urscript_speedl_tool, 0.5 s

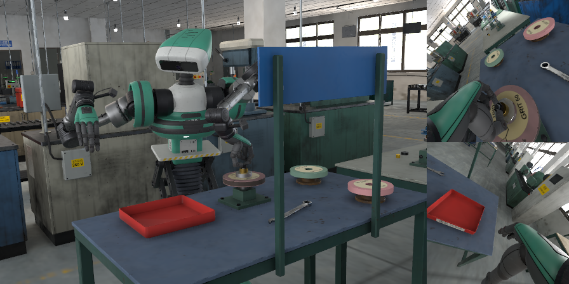R -414 244 1432, 1 100 0, 32 0 -95, 96, tips 15 -12 123, 21 106 124, 4 106 125, -13 107 122, -28 104 102. L 91 350 1473, 0 100 0, -71 0 -71, 6, tips 19 -32 106, 18 -62 108, 6 -45 63, -10 -43 56, -22 -42 50. Base. Camera 475, -1 17 99, 100 4 0

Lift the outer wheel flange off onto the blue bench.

speedl(in_tool([0.000, 0.000, 0.000, 0.00, 0.00, 0.00]), a=5) # right
rq_move(0) # right
set_thumb([0.000, 0.000, 0.000]) # right
set_index([0.000, 0.000, 0.000]) # right
set_middle([0.000, 0.000, 0.000]) # right
set_ring([0.000, 0.000, 0.000]) # right
set_little([0.000, 0.000, 0.000]) # right
speedl(in_tool([0.002, -0.004, 0.001, 0.00, 0.00, 1.49]), a=5) # left
rq_move(220) # left
set_thumb([0.001, 0.015, 0.003]) # left
set_index([-0.002, -0.020, 0.002]) # left
set_middle([0.000, 0.001, 0.003]) # left
set_ring([0.001, 0.000, 0.002]) # left
set_little([0.000, 0.000, 0.000]) # left
set_base([0.000, 0.000, 0.000])
